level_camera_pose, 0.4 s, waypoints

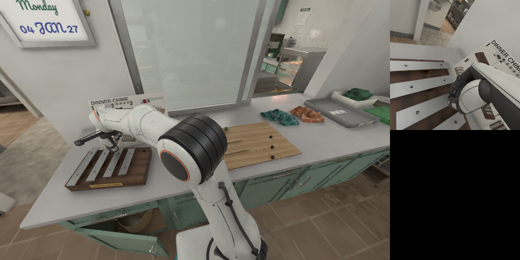R -434 531 476, 2 100 1, -74 1 67, 6, tips 22 50 177, 33 79 178, 9 77 178, -14 60 80, -31 59 72. Base. Camera 1563, 0 64 77, 100 0 0
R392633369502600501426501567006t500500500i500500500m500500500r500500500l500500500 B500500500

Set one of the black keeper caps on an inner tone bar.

R392633369504600503426501567000t502514496i497488495m499496498l501500500
